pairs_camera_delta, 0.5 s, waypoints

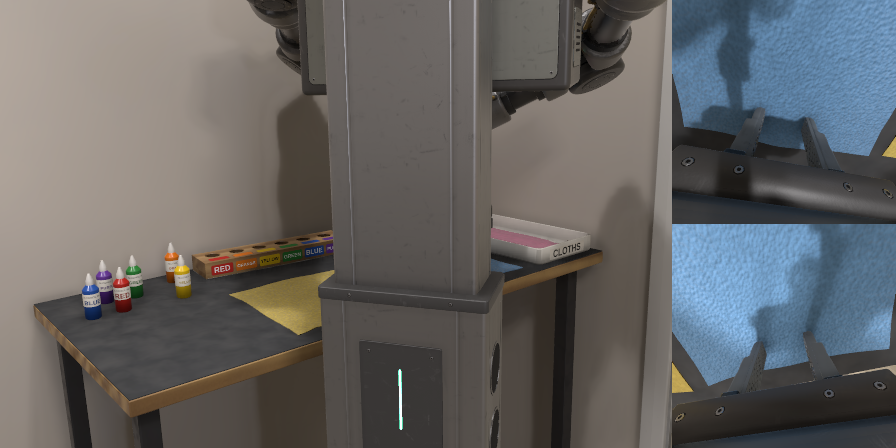R 243 84 1369, 4 97 23, 83 -16 54, 46. L 146 55 1511, 4 97 23, -83 16 -54, 46. Base. Camera 425, -4 -97 -23

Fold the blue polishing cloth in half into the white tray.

R: position x=+1 y=+5 z=+1 | L: position x=+0 y=+6 z=+2 | base forward=+0 left=+0 turn_left=+0.0
